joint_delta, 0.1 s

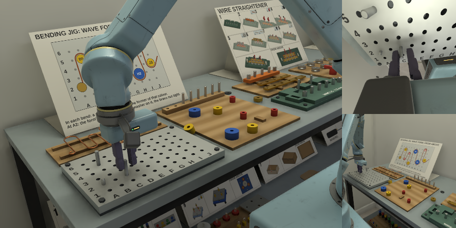R joints -30 34 25 110 -33 48 54, 374 357 51, -1 -1 -100, 3 -100 1, 16. Torso joints 458. Camera -156 589 368, 78 -51 -37, -57 -82 -6

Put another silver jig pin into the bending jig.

R508484507490505529478500
